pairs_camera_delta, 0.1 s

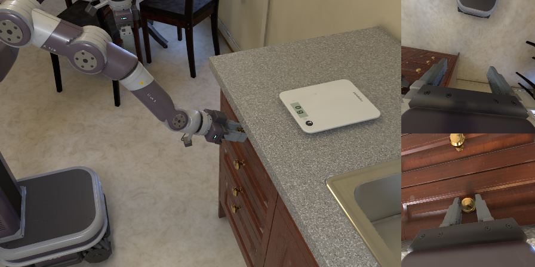R 116 -3 1140, 84 18 52, -28 -67 69, 34. L -230 -284 1204, 2 72 70, -29 -67 69, 94. Camera 830, -2 -72 -70

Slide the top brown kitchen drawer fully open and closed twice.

R: position x=+3 y=-1 z=-1 rotation rx=-0.1 ry=+0.2 rz=+0.1 grip=-33 | L: position x=-2 y=+0 z=-1 rotation rx=+0.0 ry=+0.1 rz=+0.0
